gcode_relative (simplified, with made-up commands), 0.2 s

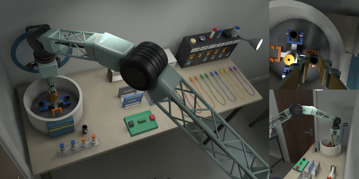R 868 606 967, -1 0 -100, 100 -1 -1, 26. Base. Camera 95 651 1997, 50 -36 -79, -39 -91 16

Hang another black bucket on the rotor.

G91 G1 X0.0 Y0.0 Z0.0 A0.0 B0.0 C0.0 S36.9
